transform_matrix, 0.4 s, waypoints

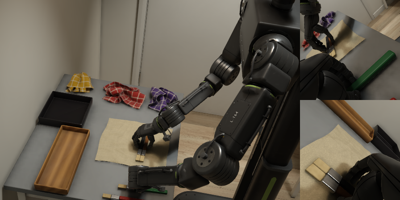R 402 43 19, 0 0 -100, 100 -3 0, 33, tips 13 16 104, 18 62 106, 4 62 105, -11 63 103, -23 64 92. L 371 247 15, 0 0 -100, -2 100 0, 12, tips 13 -27 104, 18 -52 105, 3 -52 104, -11 -51 102, -23 -49 92. Base. Camera 336 1093 1111, 5 -78 -63, -98 -15 11
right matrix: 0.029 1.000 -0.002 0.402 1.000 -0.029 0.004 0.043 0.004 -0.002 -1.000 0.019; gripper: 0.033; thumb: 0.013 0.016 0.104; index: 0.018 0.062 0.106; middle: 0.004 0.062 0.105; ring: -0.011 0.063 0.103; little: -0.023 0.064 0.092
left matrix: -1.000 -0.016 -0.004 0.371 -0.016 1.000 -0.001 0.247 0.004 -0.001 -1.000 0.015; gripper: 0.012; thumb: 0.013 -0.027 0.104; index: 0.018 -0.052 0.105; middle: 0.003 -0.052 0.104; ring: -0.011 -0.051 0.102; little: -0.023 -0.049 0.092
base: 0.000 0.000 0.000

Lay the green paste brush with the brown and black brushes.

right matrix: 0.029 1.000 -0.002 0.402 1.000 -0.029 0.004 0.042 0.004 -0.002 -1.000 0.029; gripper: 0.037; thumb: 0.013 0.015 0.104; index: 0.018 0.064 0.106; middle: 0.003 0.065 0.105; ring: -0.011 0.064 0.102; little: -0.023 0.067 0.092
left matrix: -0.999 -0.043 -0.004 0.371 -0.043 0.999 -0.002 0.246 0.005 -0.002 -1.000 0.040; gripper: 0.000; thumb: 0.014 -0.039 0.100; index: 0.017 -0.043 0.102; middle: 0.003 -0.050 0.104; ring: -0.010 -0.048 0.101
